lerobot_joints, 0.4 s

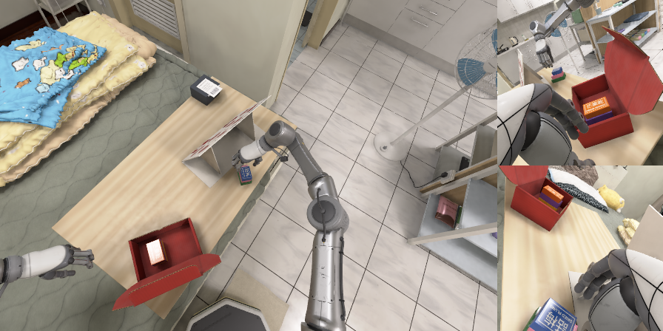R joints 80 59 -109 38 -16 76 78, 731 -408 238, 1 2 -100, 20 98 2, 56, tips 13 15 134, 25 87 136, 7 87 135, -11 88 131. L joints 70 68 -57 93 130 -73 -44, 611 243 304, -20 -13 -97, -11 99 -11, 35, tips 14 -25 134, 25 -76 136, 7 -77 135, -10 -44 71. Torso joints 632. Base. Camera 397 -134 1140, 33 -28 -90, -45 -88 11
{"right_j1.pos": 80.3, "right_j2.pos": 59.1, "right_j3.pos": -108.9, "right_j4.pos": 37.8, "right_j5.pos": -16.2, "right_j6.pos": 75.8, "right_j7.pos": 77.8, "right_grip.pos": 54, "right_thumb_x.pos": 12.7, "right_thumb_y.pos": 14.6, "right_thumb_z.pos": 134.0, "right_index_x.pos": 24.8, "right_index_y.pos": 87.4, "right_index_z.pos": 135.8, "right_middle_x.pos": 6.7, "right_middle_y.pos": 86.8, "right_middle_z.pos": 135.0, "right_ring_x.pos": -11.4, "right_ring_y.pos": 87.5, "right_ring_z.pos": 131.0, "left_j1.pos": 70.1, "left_j2.pos": 68.3, "left_j3.pos": -57.0, "left_j4.pos": 93.3, "left_j5.pos": 130.1, "left_j6.pos": -73.3, "left_j7.pos": -44.3, "left_grip.pos": 34, "left_thumb_x.pos": 14.4, "left_thumb_y.pos": -25.2, "left_thumb_z.pos": 133.7, "left_index_x.pos": 25.4, "left_index_y.pos": -76.4, "left_index_z.pos": 135.5, "left_middle_x.pos": 6.7, "left_middle_y.pos": -76.7, "left_middle_z.pos": 135.1, "left_ring_x.pos": -10.3, "left_ring_y.pos": -43.8, "left_ring_z.pos": 70.9, "t1.pos": 631.8, "forward.pos": 0.0, "left.pos": 0.0, "turn_left.pos": 0.0}

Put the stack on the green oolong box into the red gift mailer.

{"right_j1.pos": 79.7, "right_j2.pos": 58.4, "right_j3.pos": -108.8, "right_j4.pos": 36.9, "right_j5.pos": -15.9, "right_j6.pos": 75.7, "right_j7.pos": 77.4, "right_grip.pos": 64, "right_thumb_x.pos": 11.7, "right_thumb_y.pos": 8.6, "right_thumb_z.pos": 133.9, "right_index_x.pos": 24.8, "right_index_y.pos": 93.4, "right_index_z.pos": 134.8, "right_middle_x.pos": 6.7, "right_middle_y.pos": 93.8, "right_middle_z.pos": 135.0, "right_ring_x.pos": -11.4, "right_ring_y.pos": 94.5, "right_ring_z.pos": 131.0, "left_j1.pos": 70.1, "left_j2.pos": 68.2, "left_j3.pos": -57.0, "left_j4.pos": 93.2, "left_j5.pos": 130.1, "left_j6.pos": -73.4, "left_j7.pos": -44.3, "left_grip.pos": 34, "left_thumb_x.pos": 14.3, "left_thumb_y.pos": -25.6, "left_thumb_z.pos": 133.6, "left_index_x.pos": 25.4, "left_index_y.pos": -76.4, "left_index_z.pos": 135.5, "left_middle_x.pos": 6.8, "left_middle_y.pos": -77.2, "left_middle_z.pos": 135.2, "left_ring_x.pos": -10.3, "left_ring_y.pos": -43.7, "left_ring_z.pos": 70.9, "t1.pos": 631.8, "forward.pos": 0.2, "left.pos": 0.0, "turn_left.pos": 0.0}
